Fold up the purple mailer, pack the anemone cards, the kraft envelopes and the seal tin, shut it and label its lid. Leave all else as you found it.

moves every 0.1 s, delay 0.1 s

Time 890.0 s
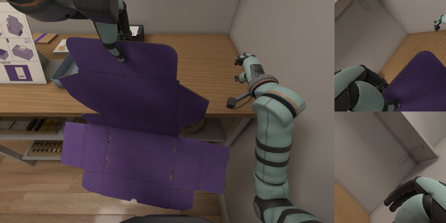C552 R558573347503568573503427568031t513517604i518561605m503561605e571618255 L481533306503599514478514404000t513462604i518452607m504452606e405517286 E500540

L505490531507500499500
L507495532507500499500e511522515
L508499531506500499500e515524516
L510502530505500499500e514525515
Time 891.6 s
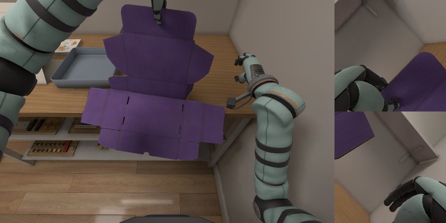C552 R558574347503568573503427568031t513517604i518561605m503561605e571618255 L496539352506596527478528406000t512462604i518451607m504452606e426541300 E500540

L504506516
L503506515500500500500
L502503509
hold
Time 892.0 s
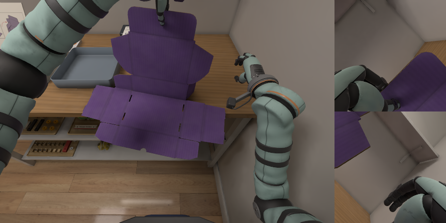C552 R558574347503568573503427568031t513517604i518561605m503561605e571618255 L498542360506596526478527406000t512462604i518451607m504452606e430543301 E500540

hold
hold
hold
L499499499501500500500
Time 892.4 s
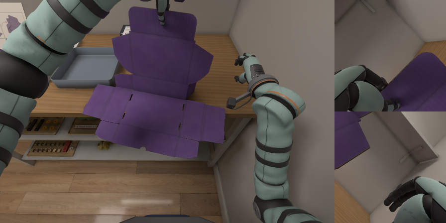C552 R558574347503568573503427568031t513517604i518561605m503561605e571618255 L498542360506596526478527406000t512462604i518451607m504452606e431543301 E500540

L500498500500496500500
L502495502499490500500
L504495504498488500500
L504497506497489501500
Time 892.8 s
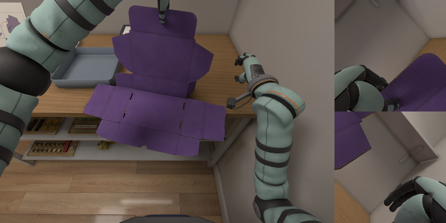C552 R558574346503568573503427568031t513517604i518561605m503561605e571618255 L498541361503597525487526404000t512462603i518451606m504451606e433542301 E500540

L502499508497491501500
L500500509498494500500
L500502508499496500500
L499504507498498500500
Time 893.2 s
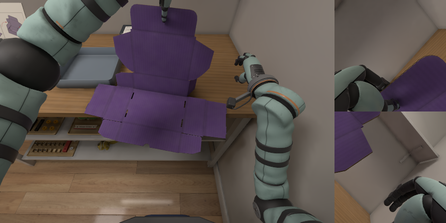C552 R558574347503568573504427568031t513517604i518561605m503561605e571618255 L499542365500598521499521402000t511462603i518452606m504450607e439538302 E500540

L499505506498499500500
L499505506499499499500
L499504504499499500500
hold
